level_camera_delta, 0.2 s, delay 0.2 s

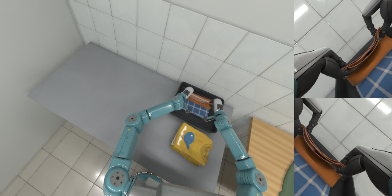R 521 823 420, 13 85 50, 22 -52 83, 1, tips 16 36 125, 21 52 126, 4 51 126. L 364 823 495, 32 86 41, -54 52 -67, 0, tips 16 -35 125, 24 -49 125, 3 -50 126. Base. Camera 1692, 6 88 47, 100 -7 0

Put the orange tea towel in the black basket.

R490519480495500501499t500513496i499491497m500495498 L490518480496500503500t501476491i496513495m501508496 B500500500
